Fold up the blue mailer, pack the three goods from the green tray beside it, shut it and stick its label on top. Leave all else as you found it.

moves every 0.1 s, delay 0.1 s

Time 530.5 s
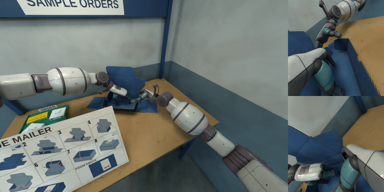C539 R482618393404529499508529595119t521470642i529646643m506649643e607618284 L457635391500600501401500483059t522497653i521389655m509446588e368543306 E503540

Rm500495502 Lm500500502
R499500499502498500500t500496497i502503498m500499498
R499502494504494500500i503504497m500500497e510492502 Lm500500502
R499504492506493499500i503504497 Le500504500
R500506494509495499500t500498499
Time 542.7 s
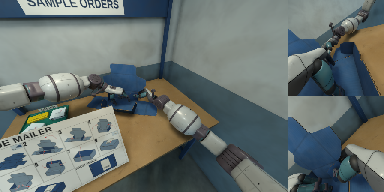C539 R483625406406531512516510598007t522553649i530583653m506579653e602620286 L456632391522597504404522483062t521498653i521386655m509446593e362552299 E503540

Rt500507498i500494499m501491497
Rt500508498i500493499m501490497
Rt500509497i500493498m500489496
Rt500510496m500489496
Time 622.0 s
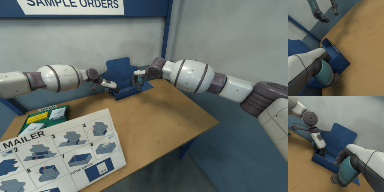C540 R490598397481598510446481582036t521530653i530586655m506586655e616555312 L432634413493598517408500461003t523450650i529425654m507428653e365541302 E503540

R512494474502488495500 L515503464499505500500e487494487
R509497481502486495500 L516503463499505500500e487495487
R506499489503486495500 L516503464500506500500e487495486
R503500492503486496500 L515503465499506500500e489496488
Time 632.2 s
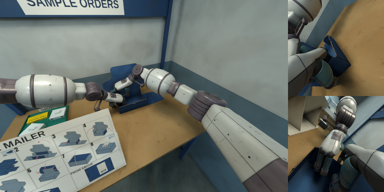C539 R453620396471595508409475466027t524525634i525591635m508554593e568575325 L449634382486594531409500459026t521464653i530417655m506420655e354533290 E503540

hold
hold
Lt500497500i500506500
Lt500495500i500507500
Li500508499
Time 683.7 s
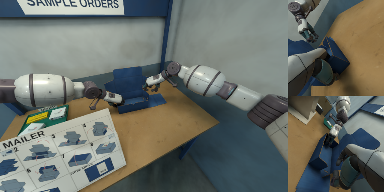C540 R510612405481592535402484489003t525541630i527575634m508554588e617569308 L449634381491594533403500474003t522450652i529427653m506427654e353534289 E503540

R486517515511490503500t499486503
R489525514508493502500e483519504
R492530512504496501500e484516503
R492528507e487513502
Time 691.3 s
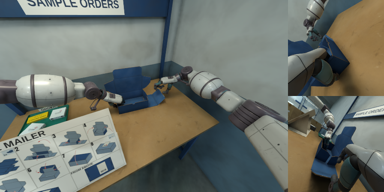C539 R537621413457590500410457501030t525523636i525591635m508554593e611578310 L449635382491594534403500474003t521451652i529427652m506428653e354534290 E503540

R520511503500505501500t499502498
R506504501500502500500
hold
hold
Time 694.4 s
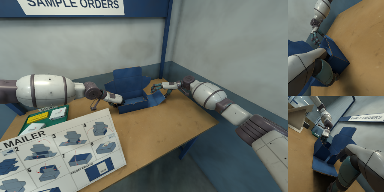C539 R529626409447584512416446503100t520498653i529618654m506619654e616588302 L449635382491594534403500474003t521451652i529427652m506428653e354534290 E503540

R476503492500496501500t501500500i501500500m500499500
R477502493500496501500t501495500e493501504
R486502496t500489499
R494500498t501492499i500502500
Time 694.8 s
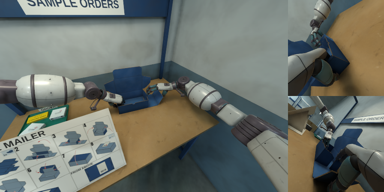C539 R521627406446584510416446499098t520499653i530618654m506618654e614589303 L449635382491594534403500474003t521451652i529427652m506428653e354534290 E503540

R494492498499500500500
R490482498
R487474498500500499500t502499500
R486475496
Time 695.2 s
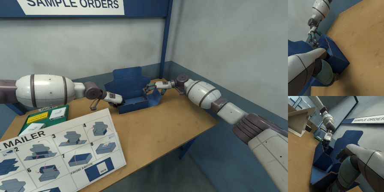C539 R517620405447584510415447499105t521493652i530618655m506618654e614587303 L449635382491594534403500474003t521451652i529427652m506428653e354534290 E503540

R483475495500500499500t501503501e504487504
R480478495500500499500t501505501
R477481494500500498500t502507501
R476484493t502508501 Lt503473488i501514495m500508496
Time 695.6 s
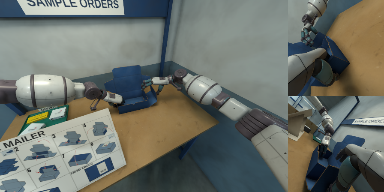C539 R510611402449586510414449499105t521493652i530618655m506618654e615581305 L449635382491594534403500474003t521451652i529427652m506428653e354534290 E503540

R474487493499500499500t502508501
R473491493499500499500t501507501e495493506
R471495492e494494506
R471498492500500499500t501504501
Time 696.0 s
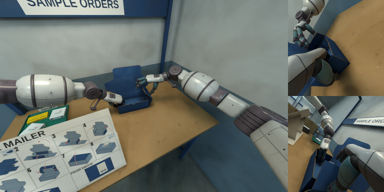C539 R499606399452587510413451499098t522499653i530618655m506618654e613578308 L449635382491594534404500474003t522451652i530427652m506428653e354534290 E503540

R471502492
R473504493
R482505495t501504501
R492505498t504510502
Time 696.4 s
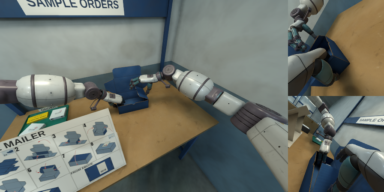C539 R490605396454588510411454499109t517489651i530618655m506618654e610577311 L448635382491594534404500474003t521451652i530428652m506428653e353534290 E503540

R509504505t506514503
R525503510499500502500t507516503e509503494
R537501514t507515503e512500493
R541499515t504508501e512498493
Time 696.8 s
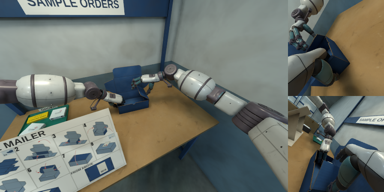C539 R499605399454588510411454499095t523503654i530618655m506618654e613577309 L449634382491594534404500474003t521451652i530427652m506428653e354534290 E503540

R543499516500502500500t502504500e512496494
R544499517500503499500t500501500e513494494
R545500518500504498500t497494499e513493494
R547501518499504497500t497492499e512493494
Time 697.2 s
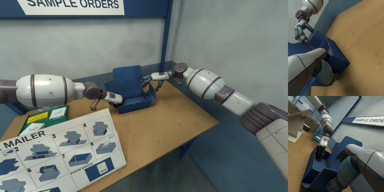C539 R517605405455588512411454502092t524505654i530618655m506618654e619575306 L449635382491594534404500474003t521451652i530427652m506428653e354534290 E503540

R547501519499504497500t497493499e510492496
R549501519500504497500e509491497
R550501520500504497500t499498500e507491498
R547501518500503497500e505491499
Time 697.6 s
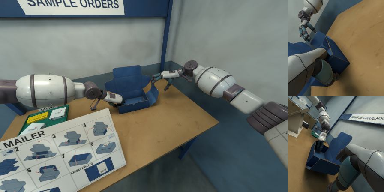C539 R537605413459590514410457507099t522498653i530618655m506618654e622572304 L449635382491594534404500474003t521451652i530427652m506428653e354534290 E503540

R530503512
R511502505500501498500
hold
hold
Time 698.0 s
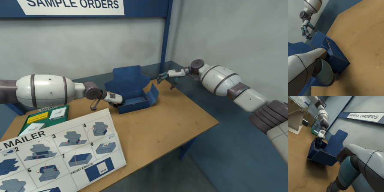C539 R545605416461591514409459509100t522498654i530618655m506618654e623570304 L449635382491594534404500474003t521451652i530427652m506428653e354534290 E503540

hold
hold
R501515496497499500500t500502500i500497500m500496500
R501529490494498499500t500506500i500493500m500493500
R500538486493498498500t500509500i500490500m500490500
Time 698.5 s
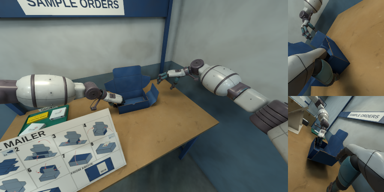C539 R545608414461591512409460509097t522499654i530617655m506616654e623573304 L449635382491594534404500474003t521451652i530427652m506428653e354534290 E503540

R497533486494498499500t500510500i500489500m500489500e500510496
R487521487t500510500i500489500m500489500
R478508489500500501500t500510500i500489500m500489500
R472499490t500509500i500495500m500495500
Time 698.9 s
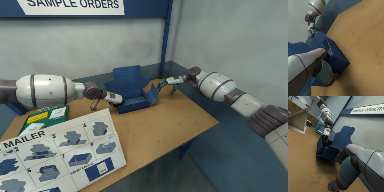C539 R542619408462592505408462510072t522511654i530603655m506602654e623576302 L449635382491594533404500474003t521451652i530427652m506428653e353534290 E503540

R472495492502501501500t500509500i500495500m500495500
R472494493503501502500t500501500m500499500e502501498
R473495493503500502500t500510499i500490499m500494499
R473495493503499502500t501522496i500482497m500490498
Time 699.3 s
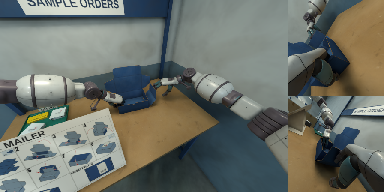C539 R530617404461592509409460509058t522518654i530596655m506597654e623577302 L449635382491594533404500474003t521451652i530427652m506428653e354534290 E503540

R473496493503499502500t502527495i500482497m500489498
R473496494503499501500t499494500i500508501m500503501
R474496494503499501500i500517503e497501502
R473496494504498502500i500520503e496501503
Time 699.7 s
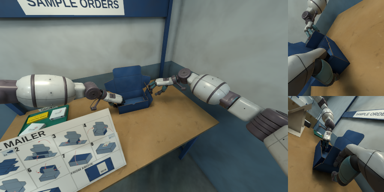C539 R519615402459590512409458506035t522533651i530586653m506591654e622578302 L449635382491594533404500474003t521451652i530427652m506428653e354534290 E503540

R474497495504498502500t500493501i500512501
R474498498504497501500i500507500
R475501501504496500500
R476502503504495500500i500501499
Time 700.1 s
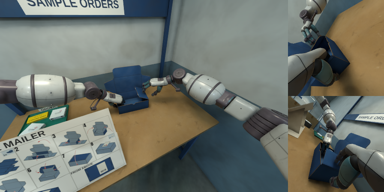C539 R508613400457589516410456501057t521521653i530601655m506595654e618579305 L449635382491594534404500474003t521451652i530427652m506428653e354534290 E503540

R479504504504495499500i500499500
R488508504505495495500i500497500
R496513501506495490500i500496500e495488509
R501515499507494487500i500496500e498483508
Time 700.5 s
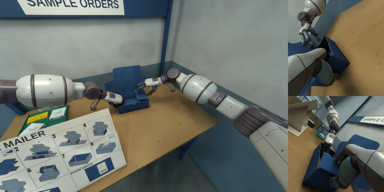C539 R502615401460590519409461491057t521521653i530601655m506595654e613579308 L449635382491594533404500474003t521451652i530427652m506428653e354534290 E503540

R500516498507493486500i500495500
R498515497507492486500i501495500
R496516496506492486500i501496500
R495515496505492486500i501497500
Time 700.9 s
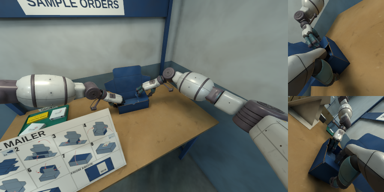C539 R502621400475594525404480479055t521521653i530596655m506595654e611573312 L449635382491594533404500474003t521451652i530427652m506428653e354534290 E503540

R496514498504493487500
R498509499502496492500i500498500
hold
hold
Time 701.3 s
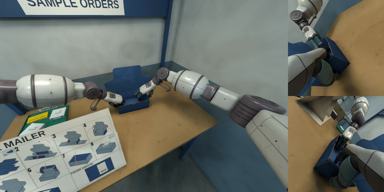C539 R501626399486595528405495470054t521521653i530594655m506595654e608571314 L449635382491594533404500474003t521451652i530427652m506428653e354534290 E503540

hold
R501505502498500498500t500503500m500497500
R502508503496499496500t500505500i500499500m500495500
R502510503495498495500
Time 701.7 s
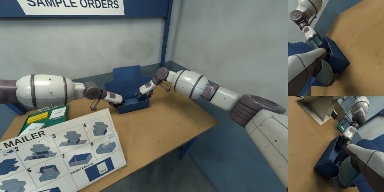C539 R502627399488596526405496471052t522522653i530594655m506594654e606570315 L449635382491594534404500474003t521451652i530427652m506428653e354534290 E503540

R502509503494499495500t500504500m500496500
R501510502493499495500t500504499i500495499m500500499
R502510503493499496500
R502510504493500496500t500504500i500494500m500499500e485496508
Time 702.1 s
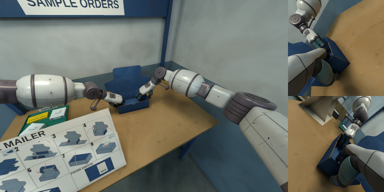C539 R503630399493598518405499469043t522527653i530592654m506590654e600570318 L449635382491594534404500474003t521451652i530427652m506428653e354534290 E503540

R502509504493500497500t500502500e485495508
R502505503495500498500t500502500i500497500e490497505
Rt500502500i500496499m500498500
R502503501t499497501i500499500m500499501
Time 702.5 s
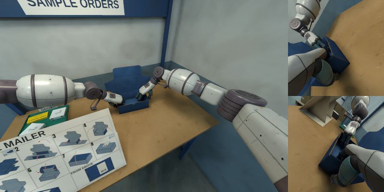C539 R503632400496599509405499469039t522530653i530590655m506590654e596569320 L449635382491594534404500474003t521451652i530427652m506428653e354534290 E503540

Lt504473488i499515494m501508497
Ri500498500
Rt500502500i500499500m500499500
Rt500506500
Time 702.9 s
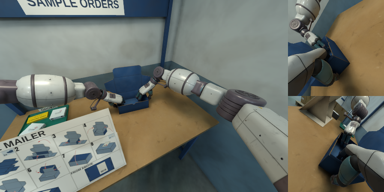C539 R503632400496599509405500469042t521528654i530590655m506590655e596569320 L449635382491594534404500474003t521451652i529427652m507428653e354534290 E503540

R503503502t500509500
R504503502t500511500
R504502502t501505498i500494499m500496499
R504502502t501513495i499487497m500492497
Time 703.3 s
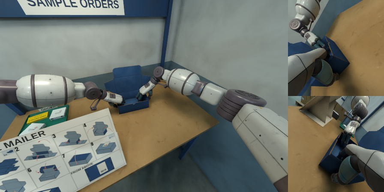C539 R504632400496599509405500469033t521538654i530591655m506590655e596569320 L449635382491594534403500474003t521451652i528427652m507428653e354534290 E503540

R504502502t502522491i499479495m500488496
R504502502t502524491i499479494m500488496
R503500502t503522492i500481495m501490497
R501499501t503520493m501492498
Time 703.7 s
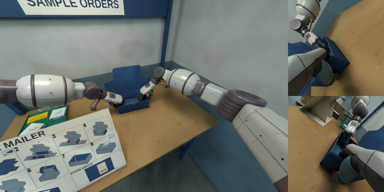C539 R505633400497599510405500469014t522546650i529581653m506581652e597569320 L449635382491594534403500474003t521451652i528427652m507428653e354534290 E503540

R500498501i500486496
R499497501t502518494i500485496m500493499
R499497501t502519493i500484495m500492498
Ri500484495
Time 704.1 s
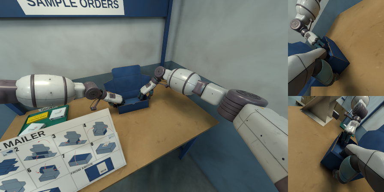C539 R506632400497599510405500469010t522549650i530578653m506579653e597568320 L449635382491594534403500474003t521451652i528427652m507428653e354534290 E503540

Rt502520493i499483495m500492498
hold
Rm500491497
hold
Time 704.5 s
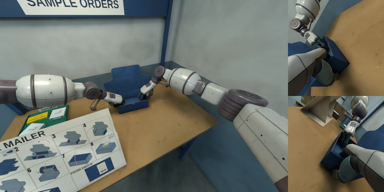C539 R506632400497599510405500469007t522549650i529577654m506577654e597568320 L449635382491594534403500474003t521451652i528427652m507428653e354534290 E503540

Rt503519493m500492497
Rt503521492i500484494m500492497
Ri500483494
Rt503522491i500482493m501490496
hold
